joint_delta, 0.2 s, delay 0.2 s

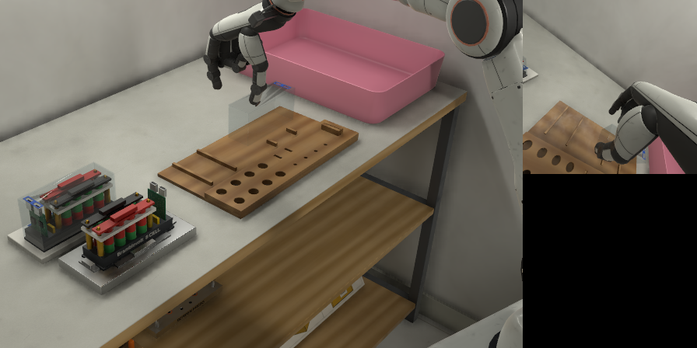R joints -1 32 72 3 47 -37, 810 79 942, 1 0 -100, 95 31 1, 49, tips 21 18 177, 21 115 178, 8 62 105, -14 57 94, -31 56 84. Torso joints 393. Camera -343 787 1604, 70 -47 -54, -54 -84 4

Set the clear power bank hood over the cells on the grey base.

R573607354531566396500t500500500i500500500m500500500r500500499l501500500
